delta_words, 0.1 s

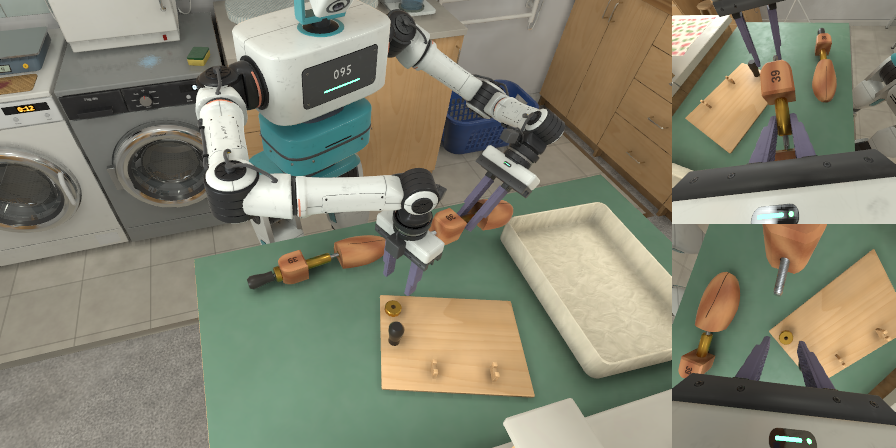R 137 755 537, 0 100 3, 65 2 -76, 51. L 297 729 680, -58 71 -40, -57 0 82, 24. Base. Camera 1687, 0 74 68, 100 0 0

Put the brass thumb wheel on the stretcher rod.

R left 5 down 23 near 10 tipnear 2 ccw 1 L up 2 tipaway 0 close 23 B500500500
